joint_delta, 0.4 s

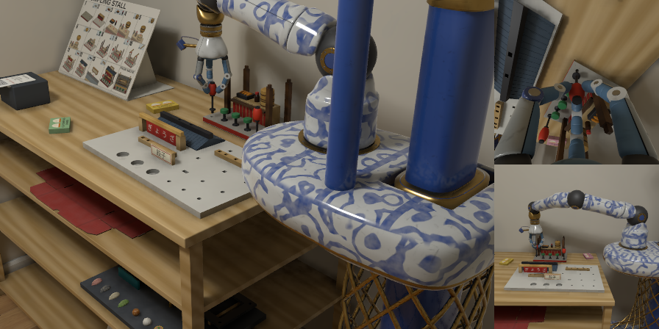R joints -8 74 -60 60 59 75 49, 640 -179 106, -1 0 -100, -4 -100 0, 20, tips 0 -18 146, 16 8 147, -15 9 147. Torso joints 590. Base. Camera -598 903 647, 64 -64 -43, -70 -72 1

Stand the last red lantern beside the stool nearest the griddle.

R500505505502506487497485t500507497i491496496m508494496 B500500500
